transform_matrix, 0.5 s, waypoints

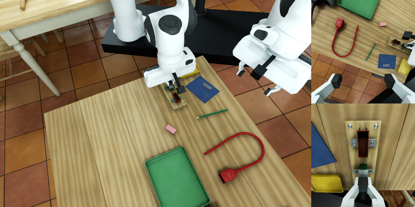R 433 -78 56, 0 0 -100, 55 -84 0, 0. L 523 186 231, 30 -30 -91, -57 -82 8, 80. Camera 936 -2 737, -50 -14 -86, -19 98 -6
right matrix: 0.836 0.549 0.001 0.433 0.549 -0.836 0.000 -0.078 0.001 0.001 -1.000 0.056; gripper: 0.000
left matrix: 0.765 -0.569 0.301 0.523 -0.492 -0.818 -0.298 0.186 0.416 0.080 -0.906 0.231; gripper: 0.080

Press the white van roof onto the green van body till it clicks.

right matrix: 0.831 0.556 0.003 0.432 0.556 -0.831 0.002 -0.079 0.003 0.000 -1.000 0.053
left matrix: 0.765 -0.569 0.301 0.523 -0.489 -0.818 -0.303 0.186 0.419 0.084 -0.904 0.231
